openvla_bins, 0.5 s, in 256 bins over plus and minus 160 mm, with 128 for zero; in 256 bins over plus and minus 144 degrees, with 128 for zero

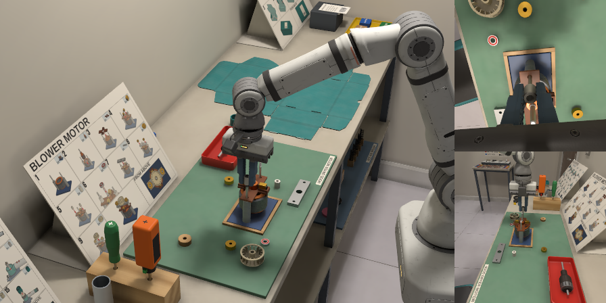R 48 66 1567, 0 83 55, -92 -22 33, 14. Camera 1067, 0 -83 -55

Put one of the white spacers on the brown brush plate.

128 137 134 128 128 128 0
